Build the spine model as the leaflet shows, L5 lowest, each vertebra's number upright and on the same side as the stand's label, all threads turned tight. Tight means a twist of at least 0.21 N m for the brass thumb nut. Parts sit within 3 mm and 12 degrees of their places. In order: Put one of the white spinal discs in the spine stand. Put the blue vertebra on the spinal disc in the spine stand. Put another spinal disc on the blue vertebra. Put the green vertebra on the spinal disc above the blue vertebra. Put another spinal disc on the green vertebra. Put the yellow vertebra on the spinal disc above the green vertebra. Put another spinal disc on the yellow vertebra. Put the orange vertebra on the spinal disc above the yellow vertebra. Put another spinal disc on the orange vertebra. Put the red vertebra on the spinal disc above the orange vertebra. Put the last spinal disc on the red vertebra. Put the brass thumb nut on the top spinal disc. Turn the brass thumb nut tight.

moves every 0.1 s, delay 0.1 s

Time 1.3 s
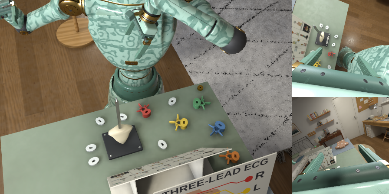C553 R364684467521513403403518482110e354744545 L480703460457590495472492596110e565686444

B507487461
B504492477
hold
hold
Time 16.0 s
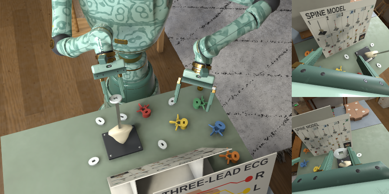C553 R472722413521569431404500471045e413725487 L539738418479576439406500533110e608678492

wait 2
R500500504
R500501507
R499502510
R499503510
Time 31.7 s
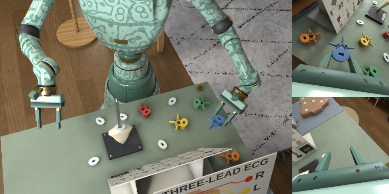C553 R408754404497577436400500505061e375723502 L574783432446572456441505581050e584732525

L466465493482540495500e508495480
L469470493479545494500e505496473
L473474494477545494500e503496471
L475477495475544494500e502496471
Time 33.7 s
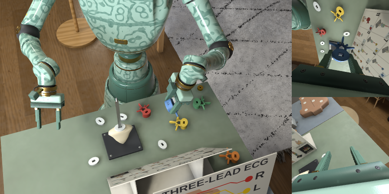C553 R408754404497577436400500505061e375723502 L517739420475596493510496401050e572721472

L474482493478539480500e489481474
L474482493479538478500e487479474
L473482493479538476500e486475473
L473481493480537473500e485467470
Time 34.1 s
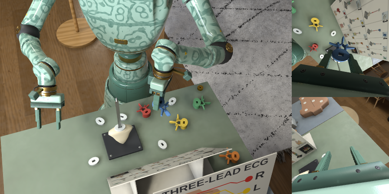C553 R408754404497577436400500505061e375723502 L508733417494596474458474413050e569714464

L471481493481535471500e479463469
L465479493482533469500e469454466
L460478492484529469500e459446466
L459479492487521475500e455449473
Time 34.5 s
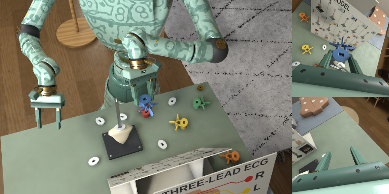C553 R408754404497577436400500505061e375723502 L492724414515581443410488458050e554692447

L461482493492514484500e456459483
L467488496496507492500e465475491
L475493499e474490496
L484498500
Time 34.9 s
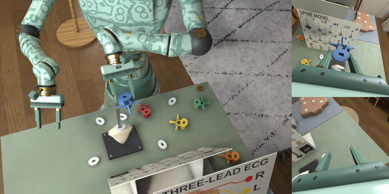C553 R408754404497577436400500505061e375724501 L478719411520573435404500471050e539680442

L491499501
L495500501
L497500501
hold
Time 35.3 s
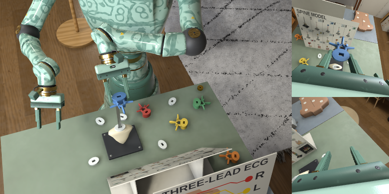C553 R408754404497577436400500505061e375724501 L475719411520574435404500471050e536681442

hold
hold
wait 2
L498500506
L495501511
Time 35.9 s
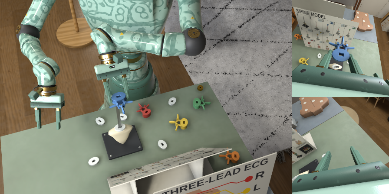C553 R408754404497577436400500505061e375724501 L474720412519574435404500471050e535680442

L494502514e493489499
L494503515e492485499
L496505513e492490500
L497506510e495497500
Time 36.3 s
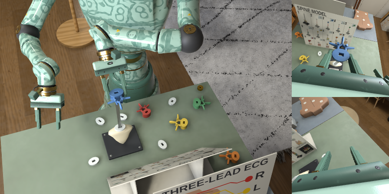C553 R408754404497577436400500505061e375723502 L472721417520573435404500471050e533677442

L498506506e497501500
L499505503500501500500
L499505501
L500507500
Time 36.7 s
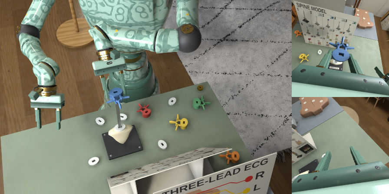C553 R408754404497577436400500505061e375723502 L471724419519574435404500471050e531677442

L500509500
L500510500
L500510501
L500510501
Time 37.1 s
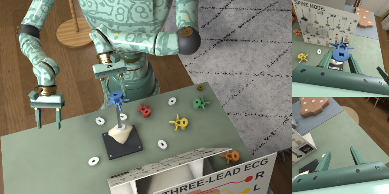C553 R408754404497577436400500505061e375723502 L471728419519574435404500471050e531680442

L500512501
L500516501
L500526501
L500535501
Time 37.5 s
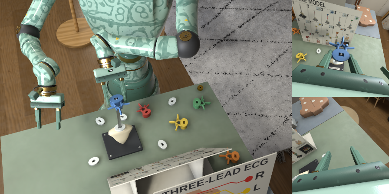C553 R408754404497577436400500505061e375723502 L471734419519574435404500471050e531684443

L500540501
L500540501
L500540501e500531510
L500540502e500531512
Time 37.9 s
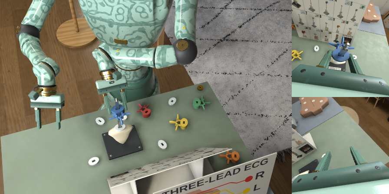C553 R408754404497577436400500505061e375723502 L471753419520574435404500471050e531698446

L500536501
L500530501
L500527501
L500524501
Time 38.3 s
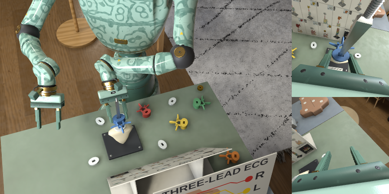C553 R408754404497577436400500505061e375723502 L471766419520573435404500471050e530706450

L500518501
L500513501
L500508501
L500505501
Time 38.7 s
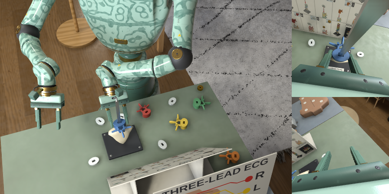C553 R408754404497577436400500505061e375723502 L471773419519573435404500471050e529708451

hold
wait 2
L500500501
L500502501
hold
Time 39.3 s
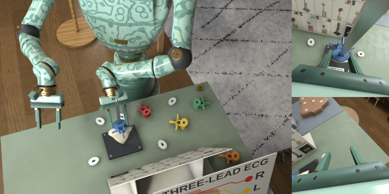C553 R408754404497577436400500505061e375723502 L471774419519574435404500471050e529709452

hold
L500500501500500500516
hold
hold
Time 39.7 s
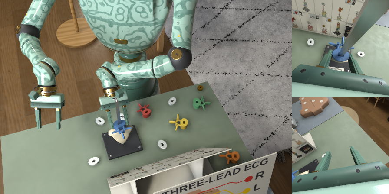C553 R408754404497577436400500505061e375723502 L471774419519574435404499471066e528709452

hold
L500498501
L499493508
L499488516
L503487529
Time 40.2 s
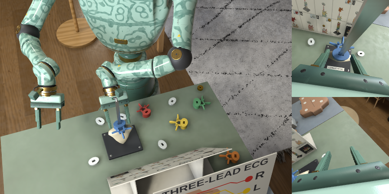C553 R408754404497577436400500505061e375723502 L471772421519574435404499471066e529709452

L509490539500498500500
L520499546501493500500e509515508
L530509548502488501500e512518511
L537516545502484501500e511509506
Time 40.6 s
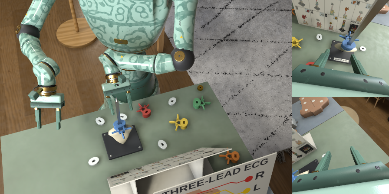C553 R408754404497577436400500505061e375723502 L477770438523574437406499465066e533715455

L541519542502482501504e502492495
L546520539501481500500e497481488
L550519536501480500500e502487492
L553516533501479499500
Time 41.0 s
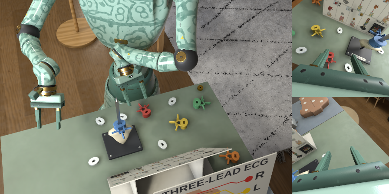C553 R407754404497577436400500505061e375723502 L494778455536576446418498443070e535711452

L555514532501480499500
L556514529500481498500
L555515525499482498500e528507507
L547519518499487498500e531512512
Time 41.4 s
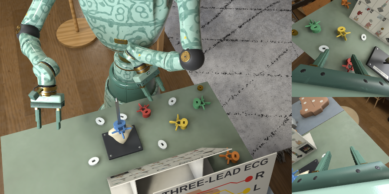C553 R408754404497577436400500505061e375723502 L517784467550575458436499423070e545712454

L537523512500492499500e532517519
L524523506500496499500e525516519
L514520503
L506514501
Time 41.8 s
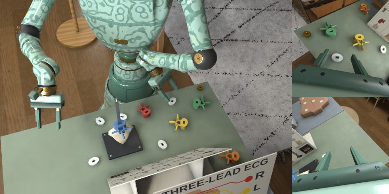C553 R408753404497577436400500505061e375723502 L530792471556574463445500417070e554717459

L503508500
L501504500
L501503500
hold
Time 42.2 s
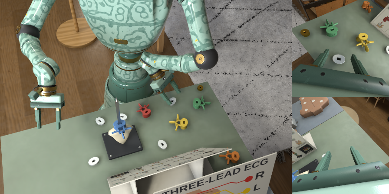C553 R408754404497577436400500505061e375723502 L532796471556574463445500417070e555719461

hold
hold
L498503501
L496506502500499500500
L496509502500498500500
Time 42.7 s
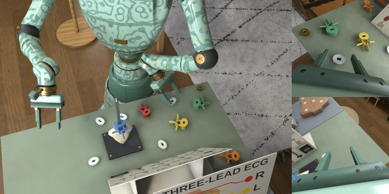C553 R408754404497577436400500505061e375723502 L531798471556574463445500417070e554720462

L497511502
L499511501
L499508500500500500490
L500505500
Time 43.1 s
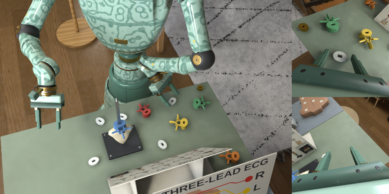C553 R408754404497577436400500505061e375723502 L530802472557574464446500416070e553722463

hold
L500501501
hold
L500500500500500500460
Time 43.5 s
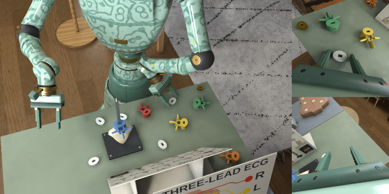C553 R408754404497577436400500505061e375723502 L530803472557574464446500416060e552723464

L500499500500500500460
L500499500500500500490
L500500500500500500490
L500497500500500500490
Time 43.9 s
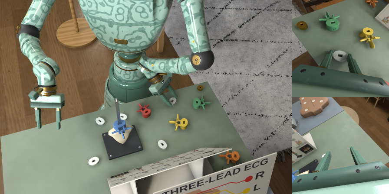C553 R408754404497577436400500505061e375723502 L530803472557574464446500416045e552723464

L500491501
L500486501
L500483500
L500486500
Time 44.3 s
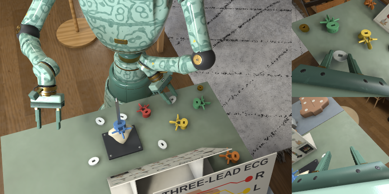C553 R408754404497577436400500505061e375723502 L530798472556574464446500416045e554720462

L501493500500500500500
hold
hold
hold
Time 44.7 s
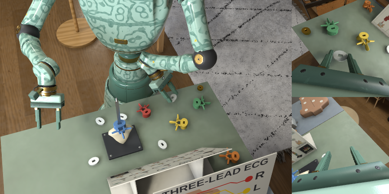C553 R408754404497577436400500505061e375723502 L530796472556574464446500416045e554719461

L499490500
L498479499
L496467495500501500500
L493459490501503500500
L489452485502506500500
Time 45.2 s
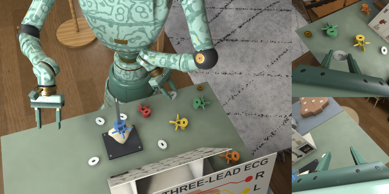C553 R408754404497577436400500505061e375723502 L529788471555575464445500416045e554715458

L485448481503509500500
L481448477503511501500e490453476
L479450474502513501500
L477451471501513500500
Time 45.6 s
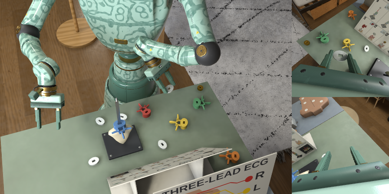C553 R408754404497577436400500505061e375724502 L522765462548578459434502425045e551694446

L475452469500513500500e493455488
L472455468500513500500e495461492
L470457467499514500500e496465495
L470459465499513500500e496468497
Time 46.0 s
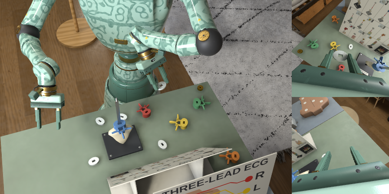C553 R407754404497577436400500505061e375723502 L511746449539578451420502440045e549677443

L468461464498513500500e496477498
L466464464497512500500e495489499
L464467463497512499500
L461471462497511499500
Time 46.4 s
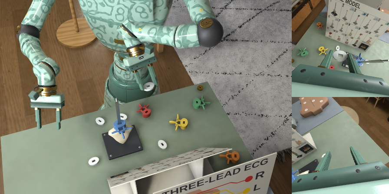C553 R408753404497577436400500505061e375723502 L497730434529577443411501455045e547670442

L460477463497510499500
L462485467497507500500
L466492472498504500500e478517499
L473498480
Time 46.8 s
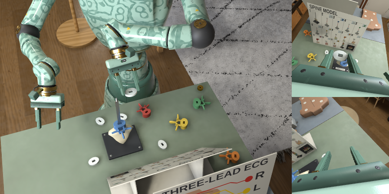C553 R408754404497577436400500505061e375723502 L481722419523575438406501466045e538674441

L480502486499501501500
L487503492
L493503496
L496501499
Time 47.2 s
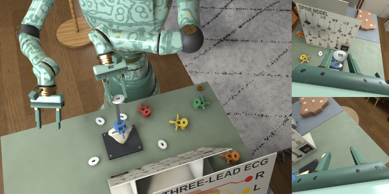C553 R408754404497577436400500505061e375723502 L473722414522575437406500467045e533678442

L498501500
L499501500
hold
hold
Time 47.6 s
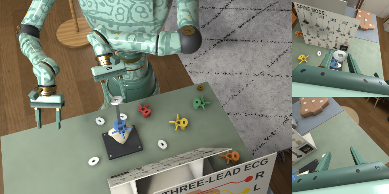C553 R408754404497577436400500505061e375723502 L472723413522575437405500467045e532678442

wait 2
L499500504
L499501509
L498501512
L499502511
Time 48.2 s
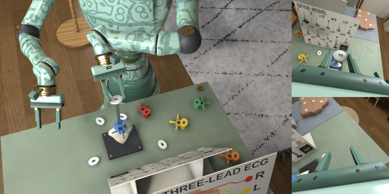C553 R408754404497577436400500505061e375723502 L472723415522575437405500467045e532678442

L499503509500501499500
L499503508
L499503505500500500500
L499504503
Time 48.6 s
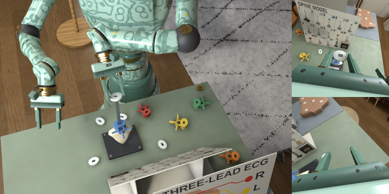C553 R408754404497577436400500505061e375723502 L471724419522574437405501468045e530677442

L500506501
L500507500
L500508500
L500509501
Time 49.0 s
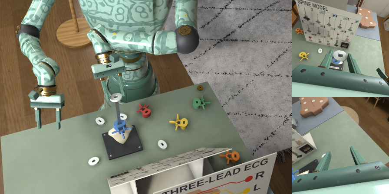C553 R408754404497577436400500505061e375723502 L471727419522574437405500468045e530679442

L500510501
L500511500
L500513500e501515502
L500517501
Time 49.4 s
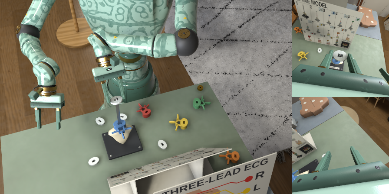C553 R408754404497577436400500505061e375723502 L471732419522574437405500468045e530683443

L500528501
L500538501
L500543500
L500542501
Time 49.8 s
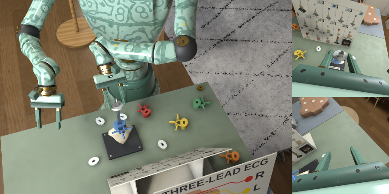C553 R408754404497577436400500505061e375723502 L471742419522574437406500467045e530691444

L500537501
L500532501
L500529500
L500526500
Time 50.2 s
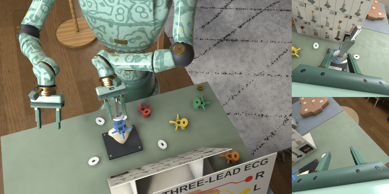C553 R408754404497577436400500505061e375723502 L471760419522574437405500467045e529702448

L500520501500501500500
L500513501
L500508501
L500505500
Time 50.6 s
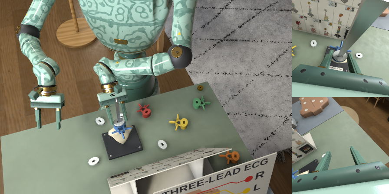C553 R408754404497577436400500505061e375723502 L471768419522574437405500468045e528705450

hold
hold
hold
L501503500501500500516
hold
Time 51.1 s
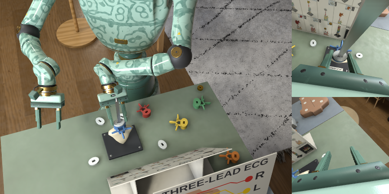C553 R408754404497577436400500505061e375723502 L471768419521574436405500468045e528705450

hold
L500500500
L500496505
L500490512
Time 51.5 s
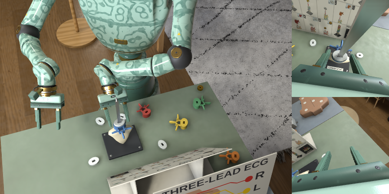C553 R408754404497577436400500505061e375723502 L471769419522574437405500468061e528706450

L507487520500499500500
L520488528500498501500
L535494532501494502500
L548503532503487502500
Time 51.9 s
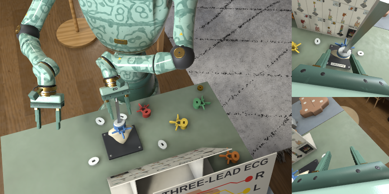C553 R407754404497577436400500505061e375723502 L476764428522575437406499466061e535706450

L556510529505479503500
L560514526505473503500
L561516525505470503511
L561517524504468502500
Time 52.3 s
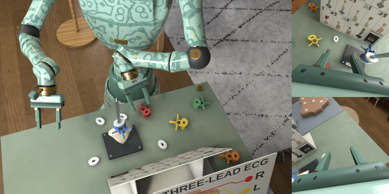C553 R408754404497577436400500505061e375723502 L496767439533579448417498444061e547707451

L561517524503468500500
L561516525502468498500
L561514526501468497500
L561513528500469496500
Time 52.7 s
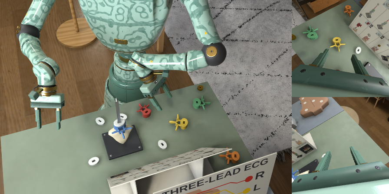C553 R408754404497577436400500505061e375723502 L521774449551581471450500413072e561706455

L560513530499470495500
L558514531498472494500
L550517528499478494500
L540522523499486495500
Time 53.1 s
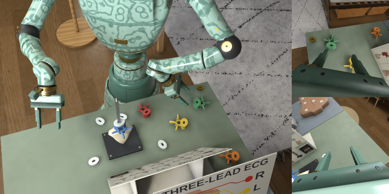C553 R408754404497577436400500505061e375723502 L549781462564577497495500400072e578704463

L528524516500493497500
L517522509
L509517504
L504511502
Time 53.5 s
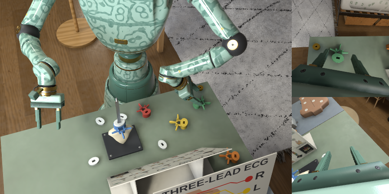C553 R408754404497577436400500505061e375723502 L559790467567574503504500400072e581708468

L501506501
L500503500
L500502500
hold
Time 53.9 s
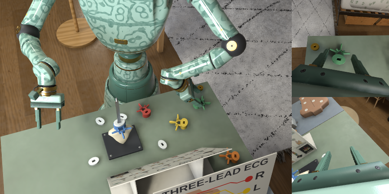C553 R408754404497577436400500505061e375723502 L560793468567574503504500400072e581709468

hold
hold
L499500500
L497502500
L496505500
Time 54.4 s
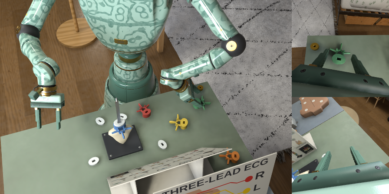C553 R408754404497577436400500505061e375723502 L560793467567574503504500400072e580709468

L496509500
L497512500499501500500
L498514500
L499513501
